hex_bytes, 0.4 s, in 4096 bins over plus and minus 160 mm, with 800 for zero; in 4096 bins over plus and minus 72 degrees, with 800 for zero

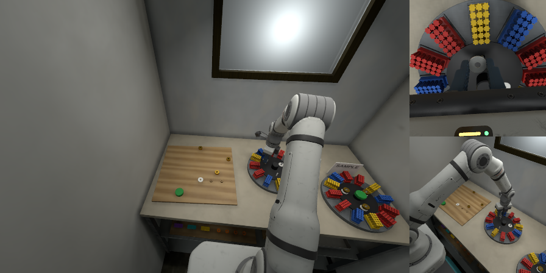R 358 725 601, 0 100 0, 58 0 81, 27. Base. Camera 807, 0 67 74, 100 0 0

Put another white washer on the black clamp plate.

7C884B83D808803801CE9800800800
